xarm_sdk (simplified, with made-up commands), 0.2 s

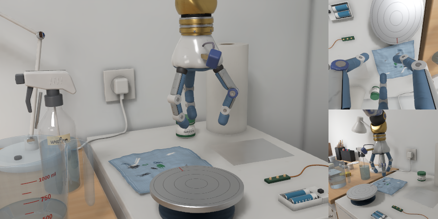R 581 174 125, -1 0 -100, 62 78 -1, 60, tips 0 -45 147, 29 17 147, -29 17 147. Camera -17 459 308, 91 -33 -25, -35 -94 -3
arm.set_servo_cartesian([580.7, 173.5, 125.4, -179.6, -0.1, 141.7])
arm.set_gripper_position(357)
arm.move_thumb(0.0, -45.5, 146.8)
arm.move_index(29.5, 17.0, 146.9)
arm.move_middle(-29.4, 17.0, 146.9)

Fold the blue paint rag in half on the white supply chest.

arm.set_servo_cartesian([625.1, 148.9, 103.1, -179.9, 0.3, 133.7])
arm.set_gripper_position(287)
arm.move_thumb(0.0, -33.5, 146.8)
arm.move_index(25.5, 15.0, 146.9)
arm.move_middle(-26.5, 15.0, 146.9)
